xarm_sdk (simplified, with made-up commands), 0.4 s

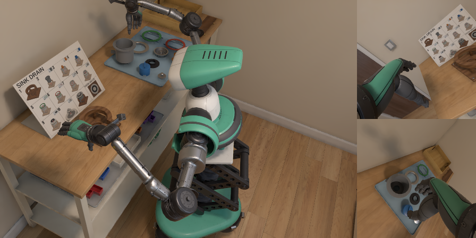R 522 -453 278, 0 18 -98, 7 -98 -18, 62, tips 14 8 124, 21 85 126, 4 86 125, -12 86 122, -27 88 109. L 518 329 270, 32 -13 -94, -87 35 -34, 96, tips 15 12 123, 21 -106 124, 4 -106 125, -13 -107 122, -28 -104 102. Base. Camera 118 1066 1235, 4 -69 -72, -98 -15 10
right.set_servo_cartesian([521.7, -453.5, 277.5, -169.9, -0.7, 3.7])
right.set_gripper_position(549)
right.move_thumb(14.4, 8.5, 124.3)
right.move_index(21.0, 85.3, 125.6)
right.move_middle(4.0, 85.7, 125.2)
right.move_ring(-12.4, 86.4, 121.7)
right.move_little(-27.1, 87.9, 108.9)
left.set_servo_cartesian([517.5, 328.8, 269.7, -160.0, -0.1, -112.2])
left.set_gripper_position(850)
left.move_thumb(15.1, 12.0, 123.1)
left.move_index(21.1, -105.7, 124.2)
left.move_middle(4.0, -106.2, 125.3)
left.move_ring(-12.5, -106.9, 121.5)
left.move_little(-28.1, -104.4, 102.2)
base.move(0.0, 0.0, 0.0)

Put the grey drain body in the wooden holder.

right.set_servo_cartesian([530.2, -500.8, 243.6, -168.3, -0.1, -14.4])
right.move_thumb(14.6, 8.1, 124.3)
right.move_index(21.0, 85.5, 125.6)
right.move_middle(4.0, 85.4, 125.8)
right.move_ring(-12.5, 86.5, 121.7)
left.set_servo_cartesian([517.6, 328.7, 270.2, -159.9, -0.2, -112.2])
base.move(0.1, 0.1, 0.0)
